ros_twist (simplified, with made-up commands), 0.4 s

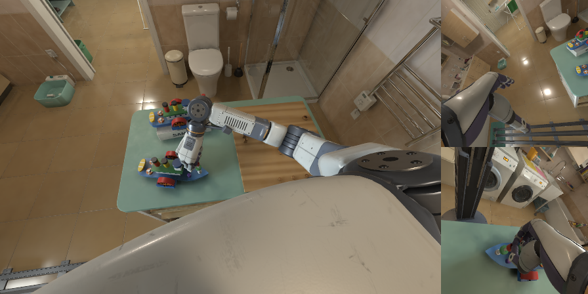R 389 -43 121, 0 0 -100, -66 75 0, 0, tips 17 40 105, 20 51 106, 7 44 74, -10 40 66, -21 39 59. L 335 505 532, 0 0 -100, -100 0 0, 96, tips 15 12 123, 21 -106 124, 4 -106 125, -13 -107 122, -28 -104 102. Base. Head -23 60. Camera 109 -26 707, 46 -19 -87, -39 -92 0

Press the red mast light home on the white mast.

right_twist: {linear: {x: -0.001, y: -0.001, z: 0.010}, angular: {x: 0.00, y: 0.00, z: 0.00}}
right_gripper: {position: 0.000}
right_thumb: {thumb_x: 0.002, thumb_y: -0.006, thumb_z: -0.001}
right_index: {index_x: 0.001, index_y: 0.000, index_z: -0.003}
right_middle: {middle_x: 0.000, middle_y: 0.000, middle_z: -0.003}
right_ring: {ring_x: 0.000, ring_y: 0.000, ring_z: 0.000}
right_little: {little_x: 0.000, little_y: 0.000, little_z: 0.000}
left_twist: {linear: {x: 0.000, y: 0.000, z: 0.000}, angular: {x: 0.00, y: 0.00, z: 0.00}}
left_gripper: {position: 0.096}
left_thumb: {thumb_x: 0.000, thumb_y: 0.000, thumb_z: 0.000}
left_index: {index_x: 0.000, index_y: 0.000, index_z: 0.000}
left_middle: {middle_x: 0.000, middle_y: 0.000, middle_z: 0.000}
left_ring: {ring_x: 0.000, ring_y: 0.000, ring_z: 0.000}
left_little: {little_x: 0.000, little_y: 0.000, little_z: 0.000}
cmd_vel: {linear: {x: 0.000, y: 0.000}, angular: {z: 0.000}}
head: {pan: 0.00, tilt: 0.00}
